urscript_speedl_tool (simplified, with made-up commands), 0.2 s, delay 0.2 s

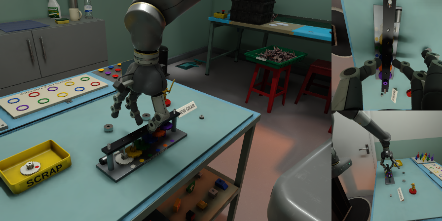R -47 381 621, -3 100 3, -74 -4 67, 26, tips 0 -26 175, 30 96 176, 0 24 177, -30 103 173. Base. Camera 493, 1 49 87, 100 -3 0

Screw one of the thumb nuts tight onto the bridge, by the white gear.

speedl(in_tool([-0.001, 0.099, -0.004, 0.01, 0.04, -0.84]), a=5)
rq_move(190)
set_thumb([0.000, -0.003, 0.005])
set_index([0.000, 0.033, -0.028])
set_middle([0.000, 0.005, 0.005])
set_ring([0.000, 0.016, -0.017])
set_base([0.000, 0.000, 0.00])
